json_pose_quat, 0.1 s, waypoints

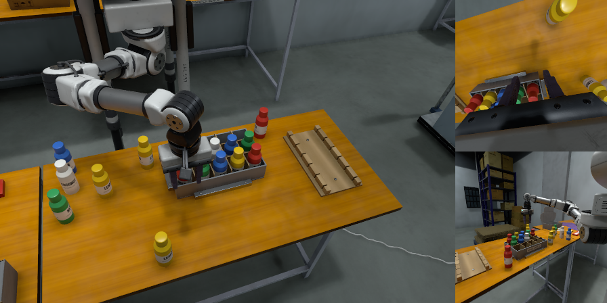R 761 -7 166, -1 0 -100, -1 -100 0, 48. Base. Camera 1255 -124 824, -62 28 -73, 34 94 6
{"arm": {"position": [0.761, -0.007, 0.166], "rotation": [0.001, -1.000, 0.006, 0.004], "gripper": 0.048}, "base": [0.000, 0.000, 0.000]}

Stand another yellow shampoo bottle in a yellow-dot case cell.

{"arm": {"position": [0.805, -0.044, 0.165], "rotation": [-0.001, -1.000, 0.002, -0.001]}, "base": [-0.001, 0.000, 0.000]}
